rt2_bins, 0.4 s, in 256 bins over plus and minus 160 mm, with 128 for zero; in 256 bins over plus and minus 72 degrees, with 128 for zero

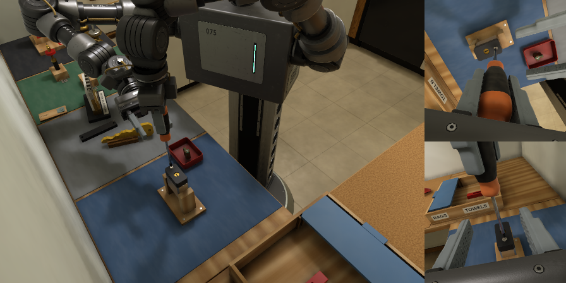R 479 -44 1136, 48 84 -26, 87 -49 0, 60. L 507 3 1198, 0 0 -100, -88 -48 0, 29. Base. Camera 920 370 1689, -60 -35 -72, -46 89 -4

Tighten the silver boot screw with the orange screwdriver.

0 128 128 128 128 128 128 117 128 129 128 128 128 219 255 128 128 128
